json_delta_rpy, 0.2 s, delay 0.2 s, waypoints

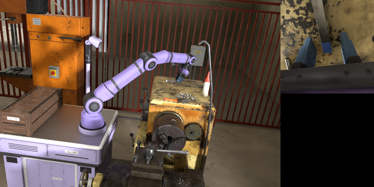R 813 358 1247, -34 -6 -94, -18 98 1, 49. Camera 652 -1535 1810, -7 93 -35, 99 10 8

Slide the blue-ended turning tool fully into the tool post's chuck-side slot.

{"arm": {"position": {"x": -0.1, "y": 0.1, "z": -0.1}, "rotation": {"roll": 0.0, "pitch": -0.1, "yaw": 0.5}, "grip": 0.00}}
